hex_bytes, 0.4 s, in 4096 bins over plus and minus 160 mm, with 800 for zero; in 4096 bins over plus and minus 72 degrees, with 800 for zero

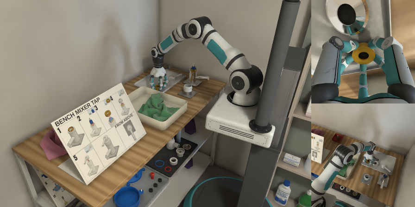R 12 850 1592, 0 100 0, -28 0 -96, 45, tips 0 -29 146, 29 -10 146, 18 26 146, -18 25 146, -28 -9 146. Base. Camera 871, 0 53 85, 100 1 0

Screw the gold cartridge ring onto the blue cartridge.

8017F67A2800800800CFB8008297DE7CF8127C97ED7CF7B58247D77BB82580A7D1800800800
